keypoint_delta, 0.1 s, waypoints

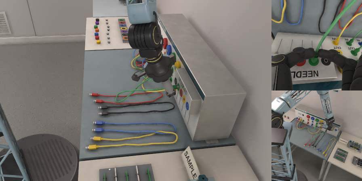R 144 567 741, 39 90 21, -27 -11 96, 4, tips 0 -16 158, 30 121 160, 0 12 160, -30 123 158. Camera 1566, 2 62 79, 100 -3 0

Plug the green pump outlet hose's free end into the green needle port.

R507498504500499504503500496t500506498i500495504m500491497r500494505
